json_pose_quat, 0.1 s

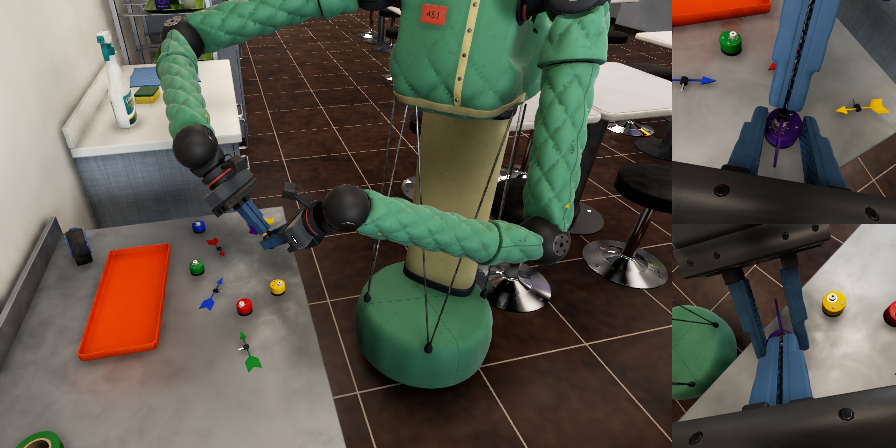R 686 -175 100, -9 65 -75, 99 14 0, 1. L 679 -158 72, 12 -81 -58, -99 -15 0, 29. Camera 1257 353 639, -70 -43 -57, -52 85 0
{"right": {"position": [0.686, -0.175, 0.100], "rotation": [0.266, -0.615, -0.705, -0.230], "gripper": 0.001}, "left": {"position": [0.679, -0.158, 0.072], "rotation": [0.298, 0.674, -0.579, 0.348], "gripper": 0.029}}

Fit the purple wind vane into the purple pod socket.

{"right": {"position": [0.686, -0.173, 0.094], "rotation": [0.256, -0.618, -0.709, -0.223], "gripper": 0.000}, "left": {"position": [0.679, -0.158, 0.073], "rotation": [0.299, 0.673, -0.579, 0.349], "gripper": 0.001}}
